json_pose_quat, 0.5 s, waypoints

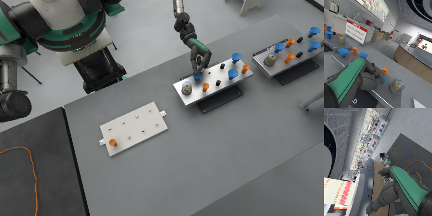R 418 -488 493, 95 -30 10, -26 -91 -32, 96, tips 15 -12 123, 21 106 124, 4 106 125, -13 107 122, -28 104 102. L 536 333 100, 61 -63 -47, -75 -66 -8, 0, tips 21 -43 124, 18 -51 126, 7 -44 66, -10 -40 59, -21 -40 53. Base. Camera 850 22 665, -41 17 -90, 53 85 -8
{"right": {"position": [0.418, -0.488, 0.493], "rotation": [0.008, -0.637, 0.210, -0.742], "gripper": 0.096, "thumb": [0.015, -0.012, 0.123], "index": [0.021, 0.106, 0.124], "middle": [0.004, 0.106, 0.125], "ring": [-0.013, 0.107, 0.122], "little": [-0.028, 0.104, 0.102]}, "left": {"position": [0.536, 0.333, 0.100], "rotation": [0.179, 0.775, -0.370, 0.481], "gripper": 0.000, "thumb": [0.021, -0.043, 0.124], "index": [0.018, -0.051, 0.126], "middle": [0.007, -0.044, 0.066], "ring": [-0.010, -0.040, 0.059], "little": [-0.021, -0.040, 0.053]}, "base": [0.000, 0.000, 0.000]}

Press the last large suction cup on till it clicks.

{"right": {"position": [0.424, -0.485, 0.493], "rotation": [0.006, -0.639, 0.209, -0.741]}, "left": {"position": [0.538, 0.332, 0.103], "rotation": [0.187, 0.787, -0.365, 0.461], "thumb": [0.017, -0.056, 0.119], "index": [0.020, -0.035, 0.120], "middle": [0.007, -0.045, 0.062], "ring": [-0.010, -0.042, 0.057], "little": [-0.021, -0.042, 0.051]}}
